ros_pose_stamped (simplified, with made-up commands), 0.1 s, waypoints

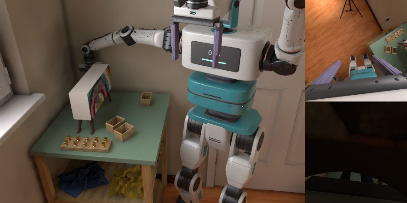R 31 -821 808, 0 1 -100, -41 91 1, 26. L 372 27 1275, 0 0 -100, 0 -100 0, 128. Base. Camera 1173 422 1630, -71 -50 -49, -56 83 -4
right_pose: {position: {x: 0.0314, y: -0.8213, z: 0.8079}, orientation: {x: 0.212, y: -0.977, z: -0.003, w: 0.000}}
right_gripper: {position: 0.0262}
left_pose: {position: {x: 0.3719, y: 0.0275, z: 1.2751}, orientation: {x: 1.000, y: 0.001, z: 0.000, w: 0.001}}
left_gripper: {position: 0.1280}
base: {forward: 0.0000, left: 0.0000, turn_left: 0.000}

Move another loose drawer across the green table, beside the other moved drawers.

right_pose: {position: {x: 0.0314, y: -0.8213, z: 0.8019}, orientation: {x: 0.212, y: -0.977, z: 0.002, w: 0.000}}
right_gripper: {position: 0.0002}
left_pose: {position: {x: 0.3712, y: 0.0268, z: 1.2752}, orientation: {x: 1.000, y: 0.001, z: 0.000, w: 0.001}}
